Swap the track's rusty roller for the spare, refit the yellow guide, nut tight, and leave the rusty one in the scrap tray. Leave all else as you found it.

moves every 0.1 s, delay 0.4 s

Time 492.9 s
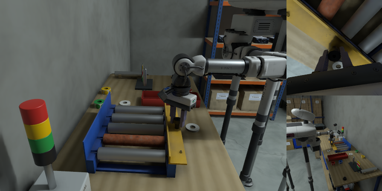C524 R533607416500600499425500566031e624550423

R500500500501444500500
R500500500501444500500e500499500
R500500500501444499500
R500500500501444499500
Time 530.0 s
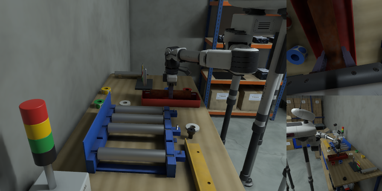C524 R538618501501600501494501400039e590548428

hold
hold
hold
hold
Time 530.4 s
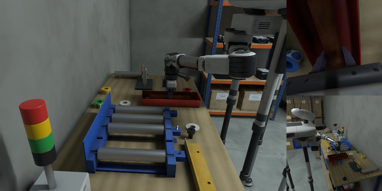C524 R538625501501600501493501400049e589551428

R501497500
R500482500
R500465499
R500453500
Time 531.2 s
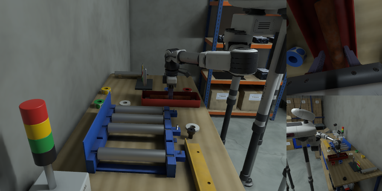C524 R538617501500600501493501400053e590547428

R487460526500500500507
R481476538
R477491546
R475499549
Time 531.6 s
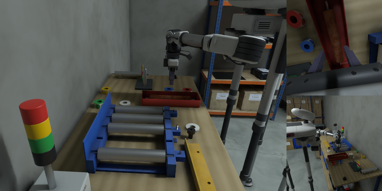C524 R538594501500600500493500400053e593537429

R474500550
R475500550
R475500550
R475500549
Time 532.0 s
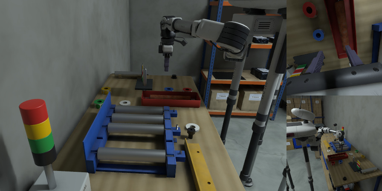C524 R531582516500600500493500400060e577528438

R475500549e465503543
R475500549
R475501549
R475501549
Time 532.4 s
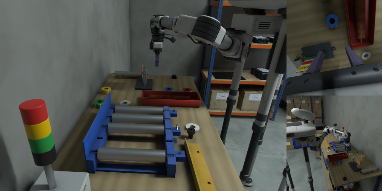C524 R520582538501600500493500400060e558524455

R475501549
R475500549
R475500549
R475501549
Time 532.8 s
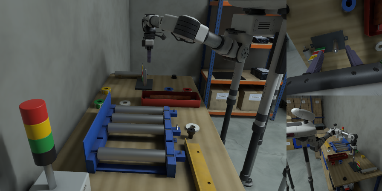C524 R509582559501600500493500400060e544525475

R475503548
R476513544
R480525538500500500500
R487540523
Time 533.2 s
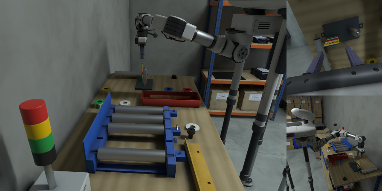C524 R499582580501600500493500400060e536527497

R494549509
R497546500
R499535499
R500519500
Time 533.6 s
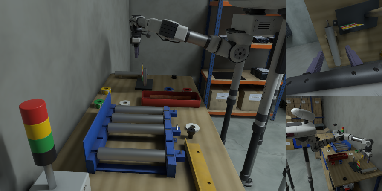C524 R490586598501600500493500400060e533533520

hold
hold
hold
hold
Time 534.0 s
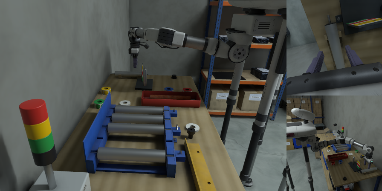C524 R487605602501600500493500400060e531542522

R490507499
R481515499
R477524500
R479528501
R486527500
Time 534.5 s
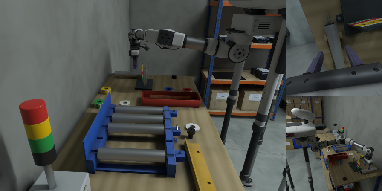C524 R488607602501600500493500400060e531543522

R494523500500500501486
R498515500
R500508500
hold
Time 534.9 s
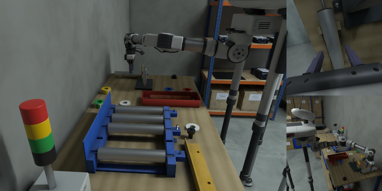C524 R479616602501600500493501400060e531550528

R500501500
hold
R500500500500500500460
R500500500500500500460
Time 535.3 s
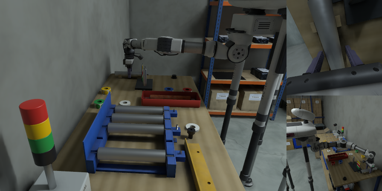C524 R477623602500600500493500400056e531554529

R500500500500500500490
R500500500500500500490
R500500500500500500490
hold
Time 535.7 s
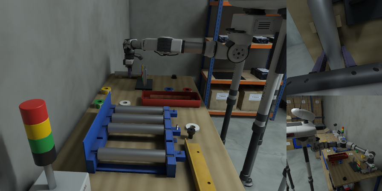C524 R477623602500600501493501400040e531554529

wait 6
R500494500
R500487500
R500473500
R500460500
R500450500
R500446500
R500444500
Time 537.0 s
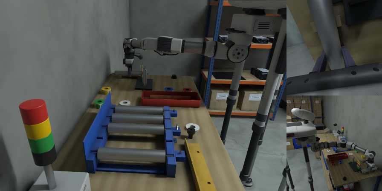C524 R477621602500600500493501400039e531553529

R501446498
R502457484
R503472469
R503487455
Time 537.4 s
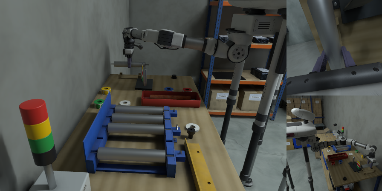C524 R477602602500600501493501400039e532543529

R504496448
R505501445500500499500
R505501446
R505502445
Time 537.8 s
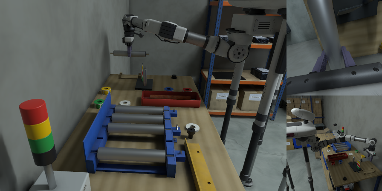C524 R478584596500600500493500400039e533534523

R505502445
R505501445
R505501446
R505501446
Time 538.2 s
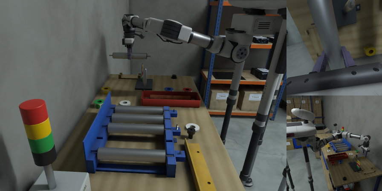C524 R480583573500600501493501400039e534531500

R505501446
R505501446
R505502446
R505502446
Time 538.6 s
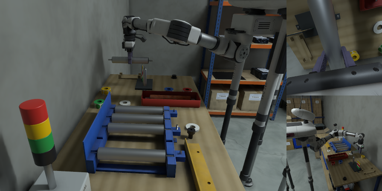C524 R482584552500600500493500400039e540530479

R505501446
R505501446
R505501446
R505501446500500500500
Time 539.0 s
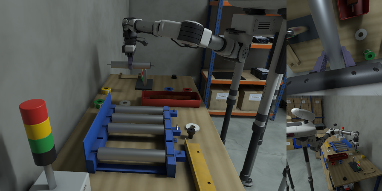C524 R484586526500600500493501400039e549530463

R505501446
R505501446
R505501446
R505501446
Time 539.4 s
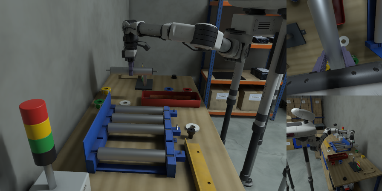C524 R486587503501600501493501400039e560531450

R505501446
R505501446
R505501446
R505501446
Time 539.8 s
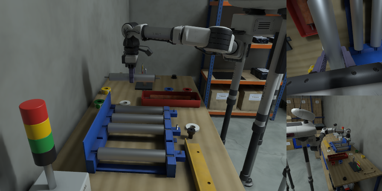C524 R488587479501600501493501400039e570532441

R506501446
R506502446
R505502446
R505501446
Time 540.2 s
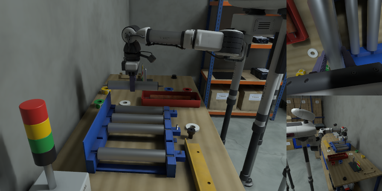C524 R490588456501600501493501400039e578534436

R505501447
R505501447
R505502448
R504507455
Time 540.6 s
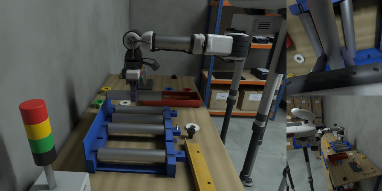C524 R492590432501600501493501400039e582537433

R502513466
R499522482
R496529495
R496532500
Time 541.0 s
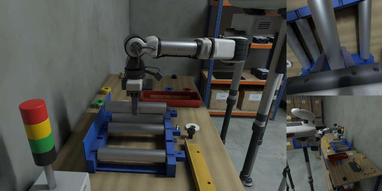C524 R494590412501600501493501400039e581540433

R496532501
R497529501
R498525501
R499514501
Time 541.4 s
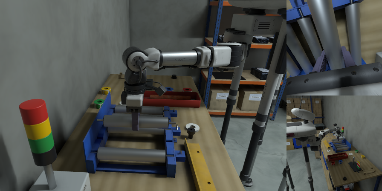C524 R494600400501600501493501400039e577545434

hold
R500498500
hold
hold
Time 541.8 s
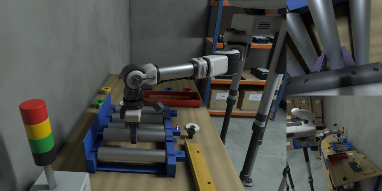C524 R493613400501600501493501400039e576552433

R499500500
R499502500500499500500
R500505500
R500507500
R500507500
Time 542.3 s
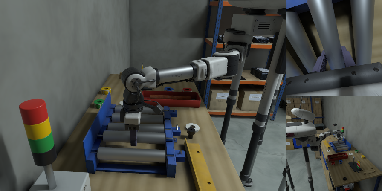C524 R493614400501600501493501400039e576552433

R500505500
hold
hold
R500501500500500500519
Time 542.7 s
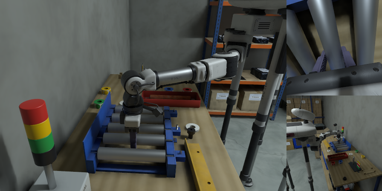C524 R492617400501600501494501400039e576554434

hold
hold
hold
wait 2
R500497500
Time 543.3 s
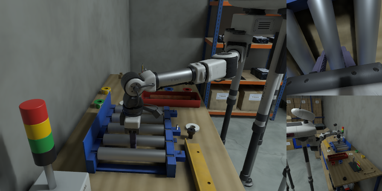C524 R492618400501600501494501400039e576554434

R500482500
R500466499500501500500
R502462498500507500500
R505469496500514500472
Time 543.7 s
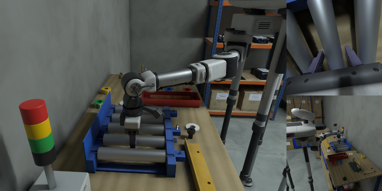C524 R492618400501600501494501400058e576554434

R513482491500517500500
R520492485500519500500
R524498482500519500500
R524500481500519500500
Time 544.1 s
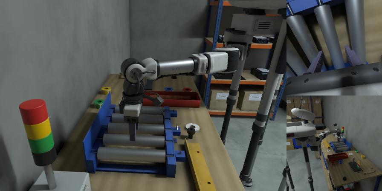C524 R493605399501600500487501401058e576549434

R525500481500519500500
R525500481500520500500
R525500481500520500500
R525501481500519500500
